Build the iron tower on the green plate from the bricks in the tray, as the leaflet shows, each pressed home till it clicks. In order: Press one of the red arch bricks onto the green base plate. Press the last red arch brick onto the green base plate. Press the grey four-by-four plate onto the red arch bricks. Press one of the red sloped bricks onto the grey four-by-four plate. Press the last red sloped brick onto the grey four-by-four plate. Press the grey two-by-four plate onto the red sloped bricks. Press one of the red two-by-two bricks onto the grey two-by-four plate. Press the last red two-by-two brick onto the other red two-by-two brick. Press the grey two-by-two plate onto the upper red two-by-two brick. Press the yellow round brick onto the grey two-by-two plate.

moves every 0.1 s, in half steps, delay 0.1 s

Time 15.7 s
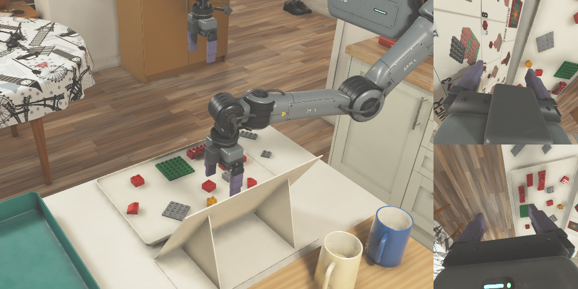C534 R495668623500600500558500418094e512558683 L511701496500600500442500582094e597650524

hold
L496492498500500502500
L489478495497500506500
L479464491497500510500
L475454489497500512500
L473444489494500513500
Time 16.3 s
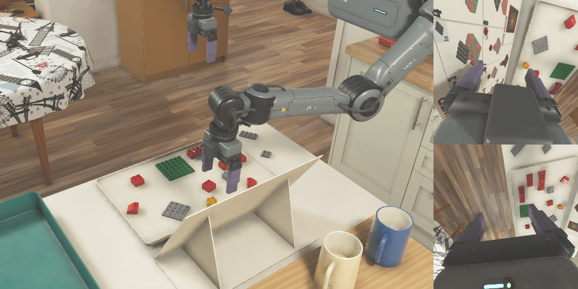C534 R495668623500600500558500418094e512558683 L508695495495600498442498582094e597650523

L469436486492500515500
L468428486492500517500
L468420486494500519500
L469414486494500519500
L469408486491502521500
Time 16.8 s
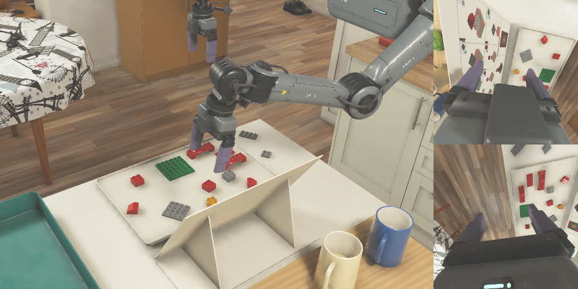C534 R495668623500600500558500418094e512558683 L500675491479597492443494582094e594647522

L471402488491502523500
L477400489491500523500
L479396491491500523500
L483394494489500523500
L486394496489502523500
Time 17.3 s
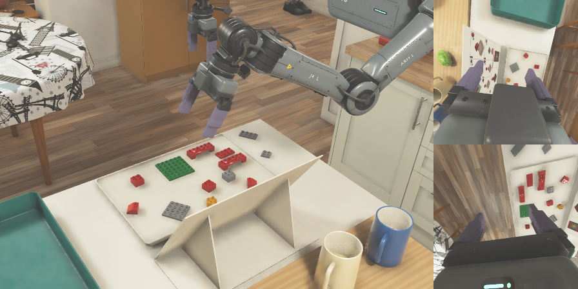C534 R495668623500600500558500418094e512558683 L493647488458589484445490583094e591643520

L490396497491502523500
L496398500491500523500
L500400500491500523500
L502406502491502521500
L505410505492502519500
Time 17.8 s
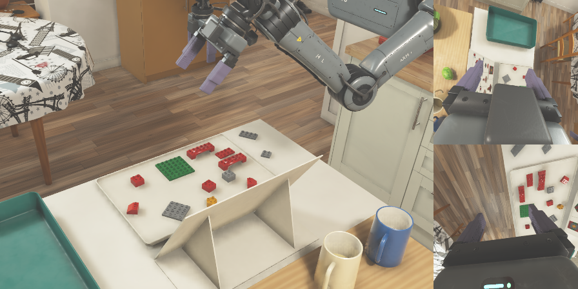C534 R495668623500600500558500418094e512558683 L491616488438575476449485585094e588638517

L507416505492500519500
L509424505494500517500
L511432505494502515500
L511440507494502513500
L509452505495500511500
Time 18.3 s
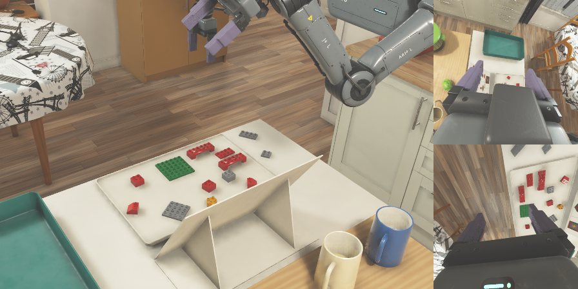C534 R495668623500600500558500418094e512558683 L494596490427563473453483587094e586635516

L507460505497500510500
L506474503497500508500
hold
L500500500
hold
hold
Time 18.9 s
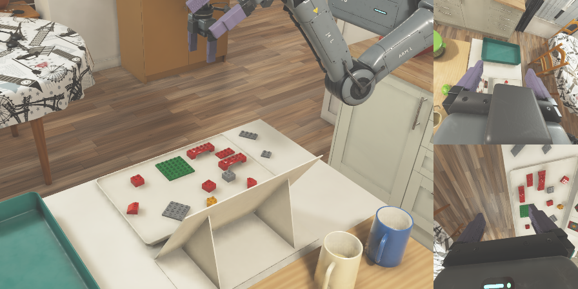C534 R495668623500600500558500418094e512558683 L495590490424558471454483587094e586634515

B502502500
B507507500
B513514500
B520522500
B527528500
B532534500
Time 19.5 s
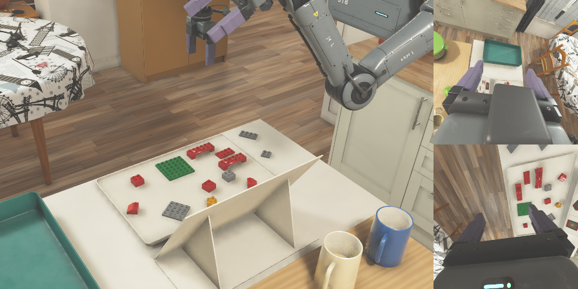C534 R494668616500600500558500418094e511558675 L494590483424558471454483587094e585634507

B536539500
B540543500
B544545500
B546547499
B546548499
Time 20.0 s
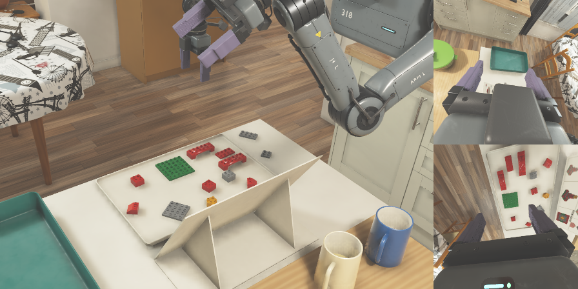C534 R489668582500600500558500418094e506558638 L489590449424558471454483587094e579634470

B546549500
B545548500
B543546500
B540542500
B536538500
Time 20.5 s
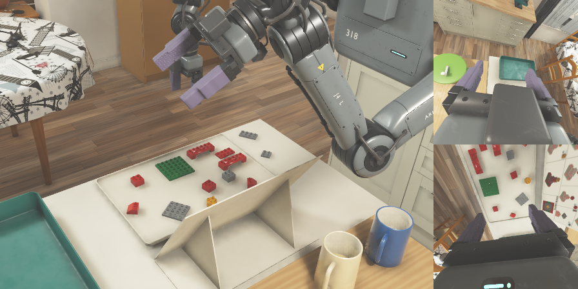C534 R484668546500600500558500418094e501558603 L484590414424558471454483587094e574634435

B532533500
B527528500
B521522500
B514515500
B507508500
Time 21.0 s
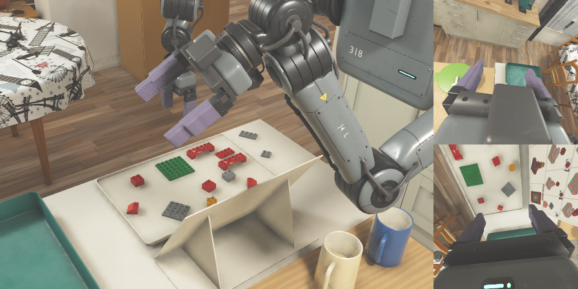C534 R481668525500600500557500418094e498558585 L481590393424558471454483587094e571634418

hold
hold
hold
hold
hold
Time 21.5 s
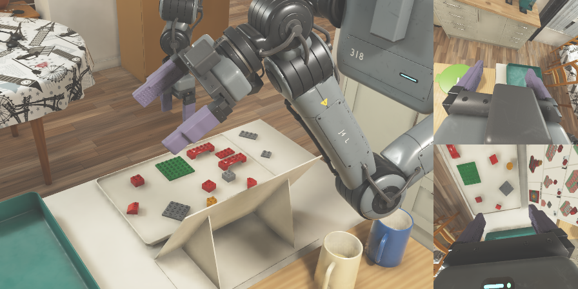C534 R481668523500600500557500418094e498558583 L481590391424558471454483587094e571634415

R507510509500500500460
R515522522500500500460
R529538540500500500460
R539550555
R544558564
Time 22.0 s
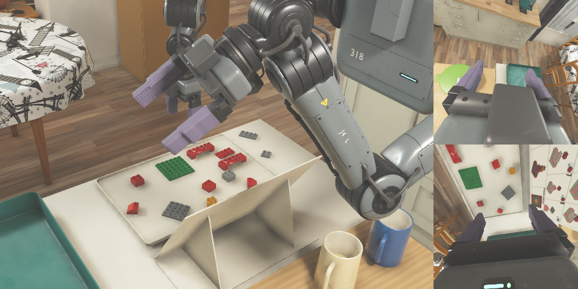C534 R487676531500600500558500418084e501565591 L481590390424558471454483587094e571634415

R544560564500500500464
R545560560e536542551
R544556554e518488516
R539552557
R544558564
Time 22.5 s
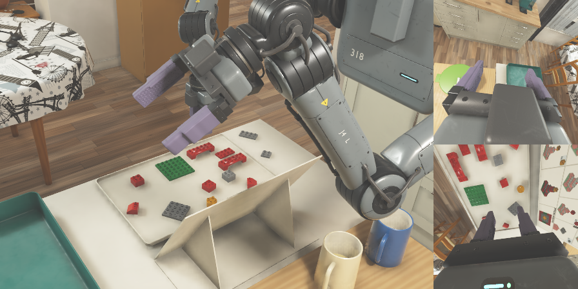C534 R499692548500600500558500418048e508572601 L481590390424558471454483587094e571634415

R552568571
R555574575
R555574575
R553576575
R551576573
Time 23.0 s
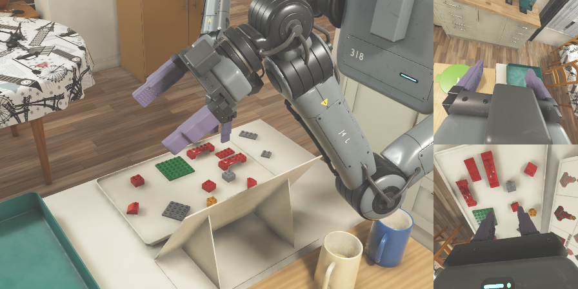C534 R512710566500600500558500418048e510573603 L481590391424558471454483587094e571634415

R548574565
R541570556
R531560544
R522550533
R514540518
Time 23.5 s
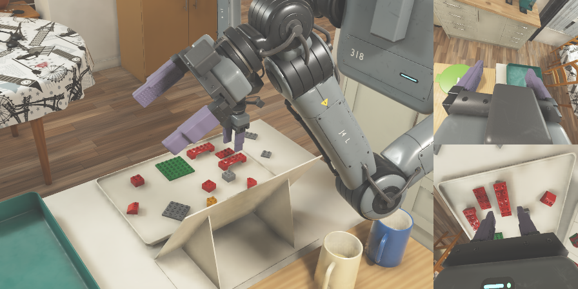C534 R523730582500600500558500418048e514589608 L481590391424558471454483587094e571634415

R505528507
R502514500
R500504500
hold
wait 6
R496506500500498500500
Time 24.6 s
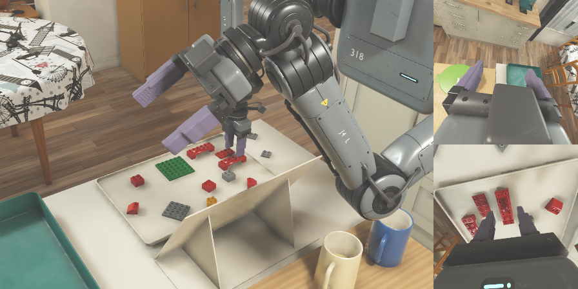C534 R524734583500600500558500418048e516593610 L481590390424558471454483587094e571634415

R494512497
R494522497500498500500
R494530499500498500500
R498530498500498500500
R498528500
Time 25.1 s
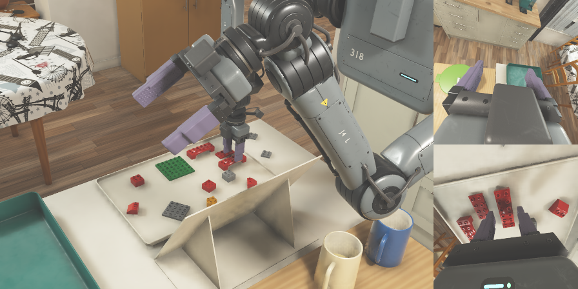C534 R523740583500600500559500419048e518598610 L481590390424558471454483587094e571634415

R498524500
R500518500
R500512500
R500508500
hold
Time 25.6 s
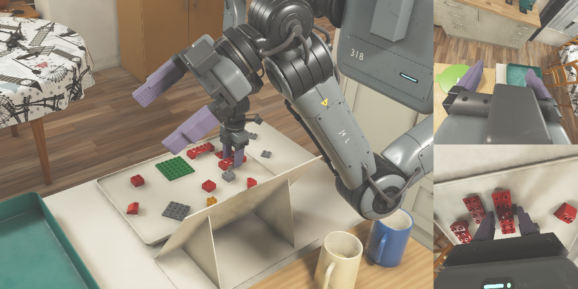C534 R523745582500600500559500420048e520604611 L481590391424558471454483587094e571634415

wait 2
R500500500500500500460
R500500500500500500460
R500500500500500500460
R500500500500500500460
hold
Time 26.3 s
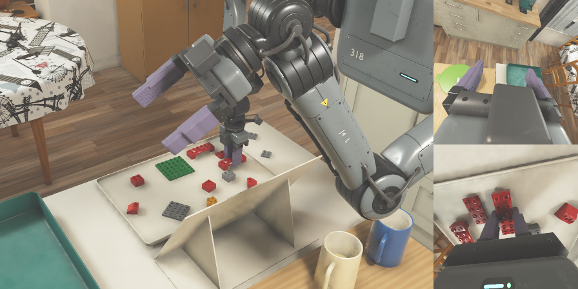C534 R523745582500600500559500420031e520604611 L481590391424558471454483587094e571634415

hold
R500492500
R500476500
R482460500
R452448498500502500500
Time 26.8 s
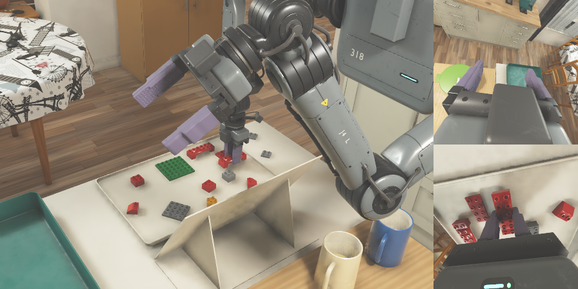C534 R523741582500600500559500420031e519602611 L481590390424558471454483587094e571634415

R420454496
R394474495500502500500
R382492495500504498500
R378500495500504500500
R384504493500504500500
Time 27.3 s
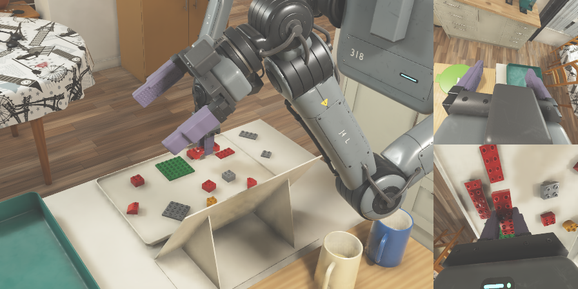C534 R493734581500600500557500418031e515597609 L481590391424558471454483587094e571634415

R394508495
R412514495500502500500
R432522497
R456526498
R482526500
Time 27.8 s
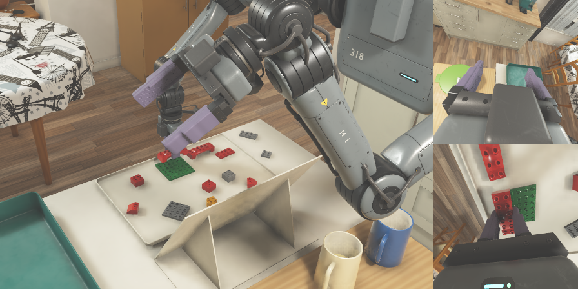C534 R472738580501600500556499417031e516612606 L481590391424558471454483587094e571634415

R496518500
R500508500
hold
R500500500500502500500
hold
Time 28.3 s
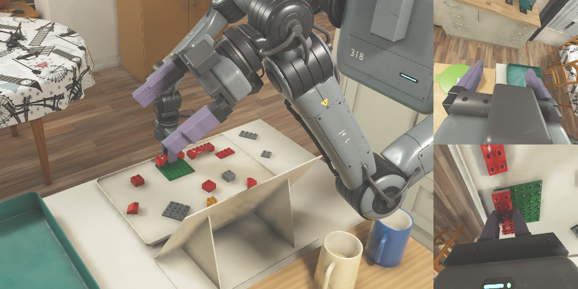C534 R471741580500600500555500417031e516617603 L481590391424558471454483587094e571634415

hold
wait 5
R500502502500498500500
R500506502500496500500
R500506500
hold
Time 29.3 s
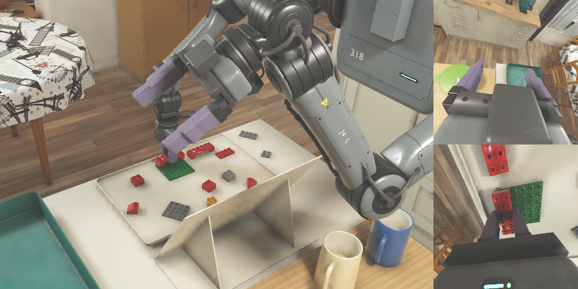C534 R471742580500600500556500417031e516618603 L481590391424558471454483587094e571634415

R500500500
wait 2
R500502500
R500502500502500498500
R500504500
R498504500
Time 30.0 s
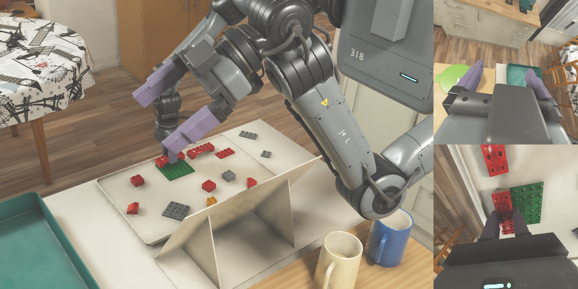C534 R471742580501600501556500417031e516618603 L481590391424558471454483587094e571634415

R500506500
R502506500
R502510500
R502514500500500500500
R502516500500500502500
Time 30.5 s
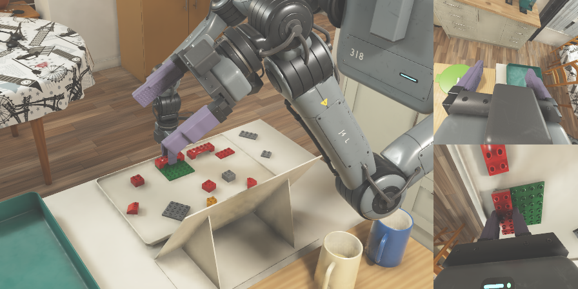C534 R471743580501600501556500417031e516619602 L481590391424558471454483587094e571634415

R502518500
hold
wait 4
R502506500
R502496500
R502494500
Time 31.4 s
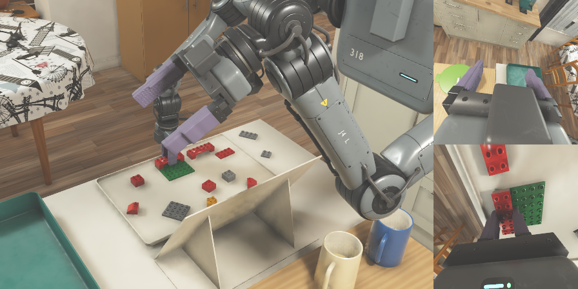C534 R471743580500600500556500417031e516619603 L481590390424558471454483587094e571634415

hold
hold
hold
R500502500
R500506500
hold
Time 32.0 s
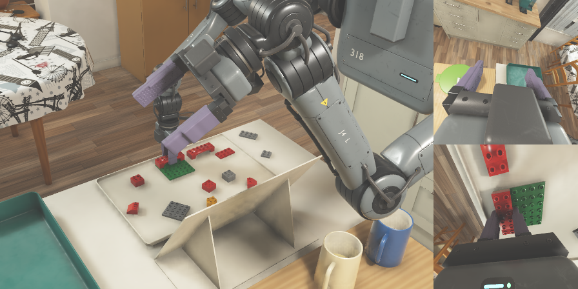C534 R471743580500600500556500417031e516619603 L481590391424558471454483587094e571634415

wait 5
R500500502
hold
hold
hold
R500500500500500500518
hold
hold
hold
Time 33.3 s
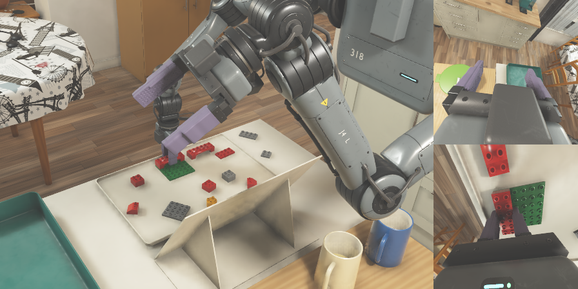C534 R471743581500600500556500417043e516619603 L481590391424558471454483587094e571634415

hold
hold
R500492500
R500474500
R517458512
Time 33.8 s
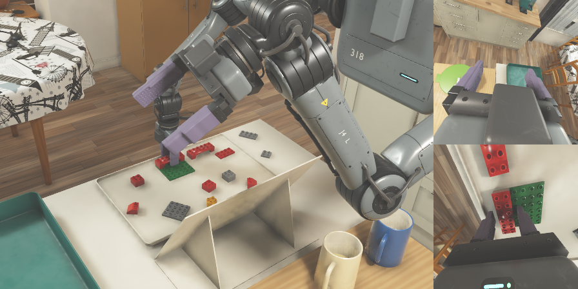C534 R471742581500600500556500417049e516618603 L481590390424558471454483587094e571634415

R546450534500498500500
R574460552500496500500
R589478560498494500500
R588496555498494500500
R573508545
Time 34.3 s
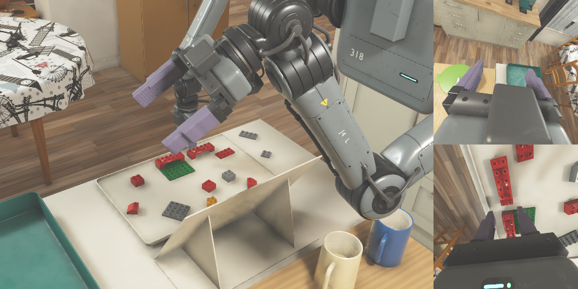C534 R490733593500600500560501420049e514593609 L481590391424558471454483587094e571634415

R547516530500498500500
R520522515
R505520505
hold
R500502500
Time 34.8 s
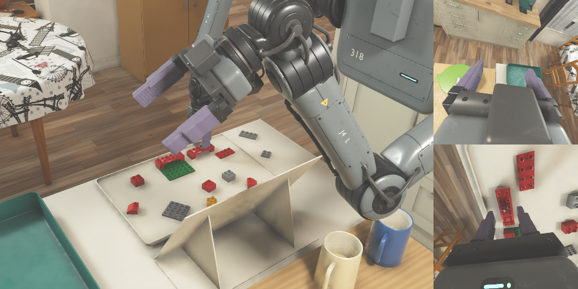C534 R496737598500600500560501420049e515595609 L481590390424558471454483587094e571634415

hold
hold
R500512500
R498524500
R500530498
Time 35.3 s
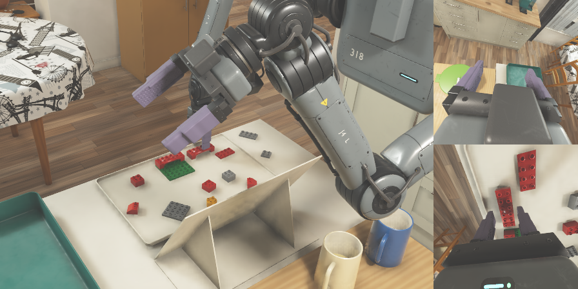C534 R496740598500600500560500420049e517598610 L481590391424558471454483587094e571634415

R498530500500502500500
R498524502
R500516500
R500508500
R500502500
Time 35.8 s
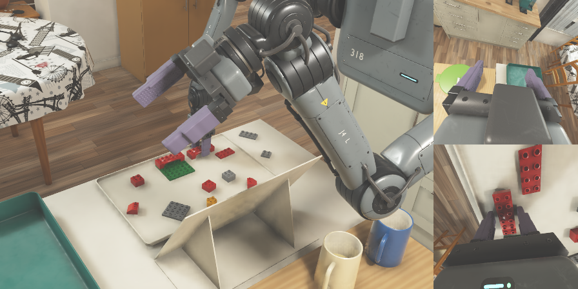C534 R496745597500600500560500420049e519604610 L481590390424558471454483587094e571634415

hold
hold
R500500500500500500460
R500500500500500500460
R500500500500500500460
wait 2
R500500500500500500464
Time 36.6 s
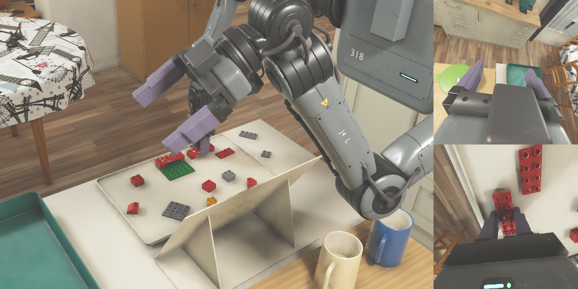C534 R496745597500600500560500420031e519604610 L481590391424558471454483587094e571634415

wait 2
R500498500
R500484500
R498466498
R488442480
R477430457
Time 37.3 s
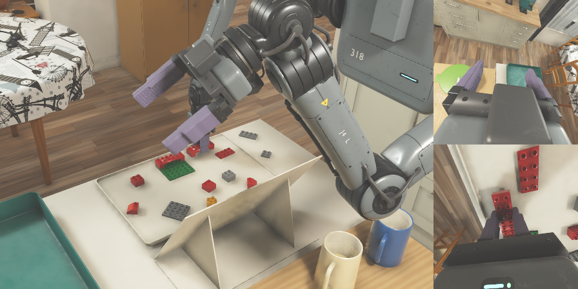C534 R496740597500600501560501420031e516597609 L481590391424558471454483587094e571634415

R459448426500502500500
R450480403498504498500
R450504399498504498500
R453518411500504500500
R466534437
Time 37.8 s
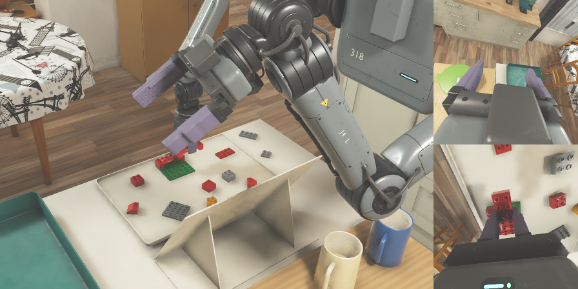C534 R485731577500600500558500418031e515601608 L481590390424558471454483587094e571634415

R482546464
R494542485
R499528496
R498512500
hold
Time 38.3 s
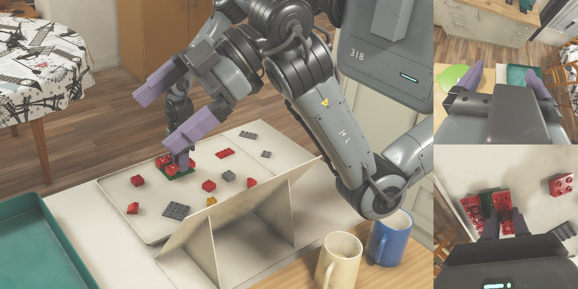C534 R480741567500600500557500418031e518618604 L481590390424558471454483587094e571634415

hold
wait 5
R500504502
R500506502
R500506500500500502500
R500506498
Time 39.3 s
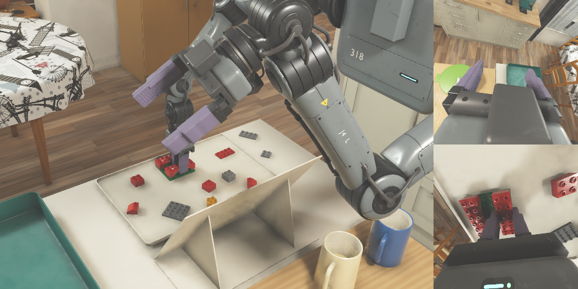C534 R480742568500600500557500418031e518619604 L481590391424558471454483587094e571634415

R500506500
R500508500
R500512500
R500516500
R502520500500502502500
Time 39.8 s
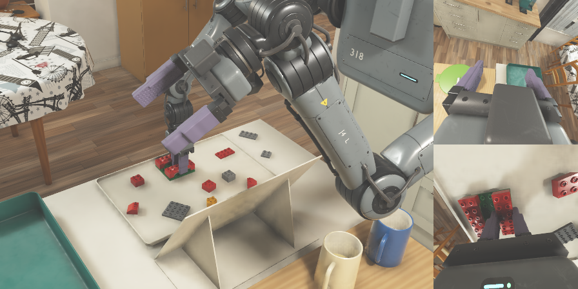C534 R480743568500600500557500418031e518620603 L481590391424558471454483587094e571634415

R502524500
hold
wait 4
R502524500
R502526500
R502528500
